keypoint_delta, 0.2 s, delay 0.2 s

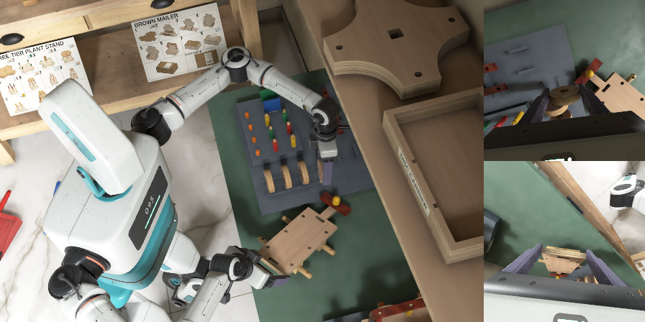R -109 1501 696, 35 86 38, -74 0 67, 110. L 69 1497 1001, -3 100 -8, 9 -7 -99, 74. Base. Camera 1587, -10 81 57, 99 12 0

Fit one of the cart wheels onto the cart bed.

R500500499492499508507499495 L518497412466484484502505459 B500500500
